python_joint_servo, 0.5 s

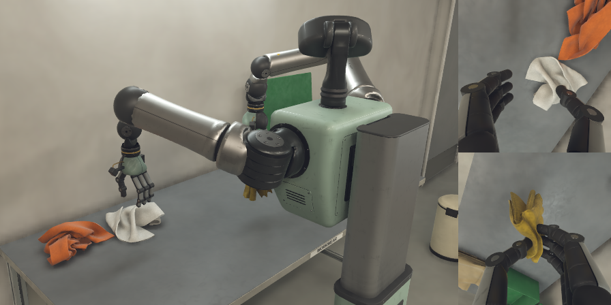R joints 129 39 -121 112 -74 26 120, 494 -214 268, -1 0 -100, 78 63 0, 8, tips 0 -11 143, 23 11 145, 0 15 147, -23 9 145. L joints 107 25 -120 73 -73 21 -31, 639 215 171, 0 0 -100, 98 18 0, 74, tips 0 46 145, 23 -45 147, 0 -45 147, -23 -45 147. Torso joints 746. Base. Camera -531 962 814, 66 -67 -34, -71 -70 2
right.servo_j([2.250, 0.673, -2.115, 1.957, -1.292, 0.449, 2.091])
right.gripper.move(0.008)
right.move_thumb(0.000, -0.011, 0.143)
right.move_index(0.023, 0.011, 0.145)
right.move_middle(0.000, 0.015, 0.147)
right.move_ring(-0.023, 0.009, 0.145)
left.servo_j([1.875, 0.428, -2.092, 1.277, -1.266, 0.371, -0.550])
left.gripper.move(0.074)
left.move_thumb(0.000, 0.046, 0.145)
left.move_index(0.023, -0.045, 0.147)
left.move_middle(0.000, -0.045, 0.147)
left.move_ring(-0.023, -0.045, 0.147)
torso.move(0.746)
base.move(0.000, 0.000, 0.000)

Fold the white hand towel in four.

right.servo_j([2.250, 0.674, -2.115, 1.957, -1.292, 0.449, 2.092])
right.gripper.move(0.000)
right.move_thumb(0.000, -0.001, 0.139)
right.move_index(0.023, 0.006, 0.143)
right.move_middle(0.000, 0.006, 0.144)
right.move_ring(-0.023, 0.005, 0.144)
left.servo_j([1.770, 0.390, -2.062, 1.255, -1.223, 0.292, -0.379])
left.gripper.move(0.068)
left.move_thumb(0.000, 0.042, 0.145)
left.move_index(0.023, -0.042, 0.147)
left.move_middle(0.000, -0.042, 0.147)
left.move_ring(-0.023, -0.042, 0.147)
